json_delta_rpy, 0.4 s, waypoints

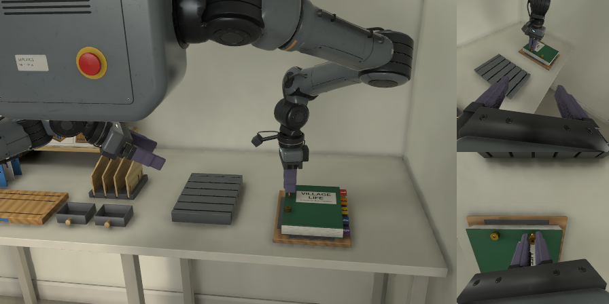R 406 -323 72, 0 0 -100, 98 19 0, 14. L 224 -16 238, 39 -73 -56, -88 -47 0, 94. Base. Camera -711 -369 673, 90 17 -41, 17 -98 -4

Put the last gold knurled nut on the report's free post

{"right": {"position": {"x": -0.2, "y": 0.7, "z": -8.6}, "grip": 0.10}, "base": {"forward": 0.0, "left": -0.1, "turn_left": 0.0}}
